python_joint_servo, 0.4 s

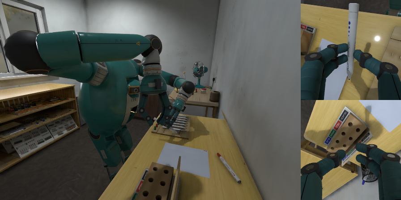R joints 71 97 -43 124 94 -95 7, 389 -377 238, 14 -16 -98, 77 64 0, 17, tips 0 -18 145, 12 17 147, -12 17 147. L joints 80 26 -64 86 103 -72 -9, 380 -119 100, -37 -50 -79, -30 86 -41, 7, tips 0 12 144, 12 -12 146, -12 -12 146. Torso joints 467. Base. Camera 501 -767 428, -30 91 -28, 95 32 1
right.servo_j([1.232, 1.695, -0.756, 2.162, 1.637, -1.662, 0.126])
right.gripper.move(0.017)
right.move_thumb(0.000, -0.018, 0.145)
right.move_index(0.012, 0.017, 0.147)
right.move_middle(-0.012, 0.017, 0.147)
left.servo_j([1.405, 0.456, -1.109, 1.498, 1.796, -1.251, -0.162])
left.gripper.move(0.007)
left.move_thumb(0.000, 0.012, 0.144)
left.move_index(0.012, -0.012, 0.146)
left.move_middle(-0.012, -0.012, 0.146)
torso.move(0.467)
base.move(0.000, 0.000, 0.000)

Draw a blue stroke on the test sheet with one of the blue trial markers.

right.gripper.move(0.018)
left.servo_j([1.240, 0.381, -1.025, 1.415, 1.894, -1.143, -0.248])
left.gripper.move(0.000)
left.move_thumb(0.000, -0.011, 0.131)
left.move_index(0.012, 0.007, 0.137)
left.move_middle(-0.012, 0.007, 0.138)
